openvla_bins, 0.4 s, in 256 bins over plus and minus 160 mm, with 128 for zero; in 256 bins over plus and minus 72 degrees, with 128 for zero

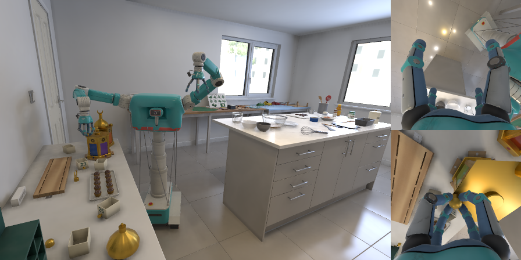R -723 26 1299, -4 96 27, 97 -3 23, 19, tips 0 -17 123, 16 0 123, 0 16 123, -17 0 123. L 14 -265 1316, -4 96 27, -100 -3 -6, 126, tips 0 73 123, 73 0 123, 0 -73 123, -73 0 123. Base. Camera 577, 4 -96 -27

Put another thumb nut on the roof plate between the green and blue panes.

128 128 128 126 197 147 9 128 128 128 129 128 129 128 128 128 128 128 128 128 128 128 128 128 128 255 128 128 128 128 128 128 128 128 128 128 128 128 128 128 128
